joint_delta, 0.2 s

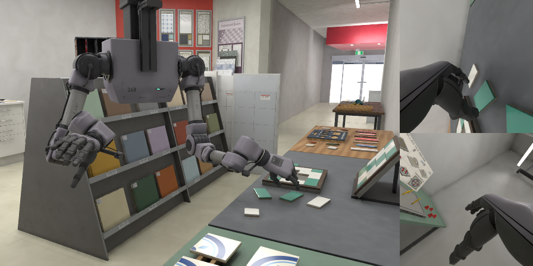R joints 0 20 126 147 55 -155, 546 -352 224, 57 -56 -61, 69 -8 72, 96, tips 15 -12 123, 26 105 124, 5 106 125, -16 106 122, -40 102 103. L joints 10 -2 84 -54 -69 19, 504 402 59, -18 63 -75, -92 -39 -10, 40, tips 15 -8 125, 24 -84 126, 5 -43 74, -11 -40 66, -27 -38 59. Torso joints 520. Base. Camera 1375 -436 467, -87 46 -18, 47 88 1

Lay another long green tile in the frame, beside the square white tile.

L494518471512521526499t500501500i500501500m500500500r500500499l500500499 B500500500
